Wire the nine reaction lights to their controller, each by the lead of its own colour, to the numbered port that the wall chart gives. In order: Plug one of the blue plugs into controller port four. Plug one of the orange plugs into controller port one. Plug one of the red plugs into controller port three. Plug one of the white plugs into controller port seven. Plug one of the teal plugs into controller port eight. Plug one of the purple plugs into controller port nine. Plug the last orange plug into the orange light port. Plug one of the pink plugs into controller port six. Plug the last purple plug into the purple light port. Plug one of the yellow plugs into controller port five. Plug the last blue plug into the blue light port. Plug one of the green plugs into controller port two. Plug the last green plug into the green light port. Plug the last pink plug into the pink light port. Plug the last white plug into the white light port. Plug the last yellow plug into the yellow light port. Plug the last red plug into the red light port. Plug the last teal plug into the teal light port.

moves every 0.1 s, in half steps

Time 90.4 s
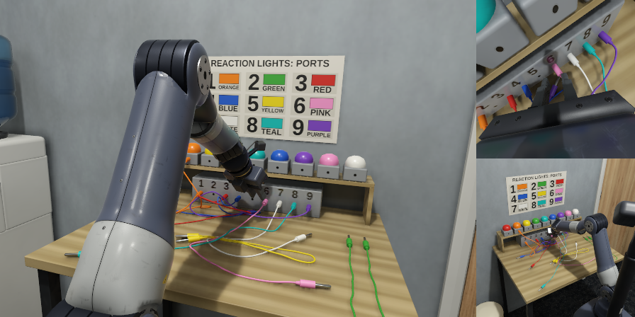C511 R516577473544574552576500435026e473495368

R481506504500560500500
R484508502500554500500
R487516501500536500500
R492526502
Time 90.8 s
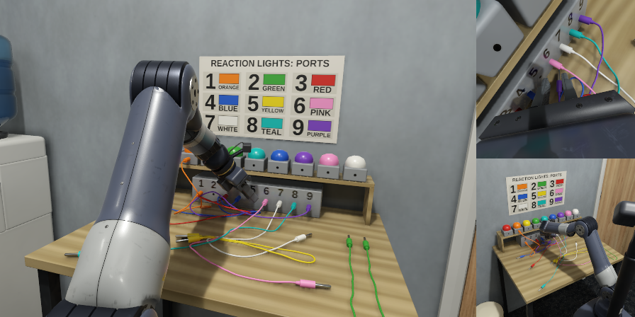C511 R512579474560573533549499413026e468502378

R496520499
R498508499
hold
hold
